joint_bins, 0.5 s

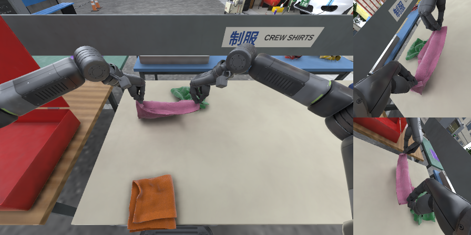R joints 88 39 -78 93 91 -62 -7, 532 -87 975, 0 0 -100, 50 87 0, 0, tips 12 39 124, 22 49 125, 8 51 125, -13 47 122, -28 49 109. L joints 88 48 -78 102 77 -63 18, 530 152 975, 0 0 -100, -80 60 0, 0, tips 13 -50 122, 22 -47 125, 4 -53 127, -13 -47 122, -28 -48 109. Torso joints 266. Base. Head 0 45. Camera 105 0 1353, 66 0 -75, 0 -100 0

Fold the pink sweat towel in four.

147 146 138 150 145 107 137 0 128 128 128 128 128 128 128 128 128 128 128 128 128 128 128 144 129 145 134 167 106 94 1 128 128 128 128 128 128 128 128 128 128 128 128 128 128 128 128 128 128 128 128 128
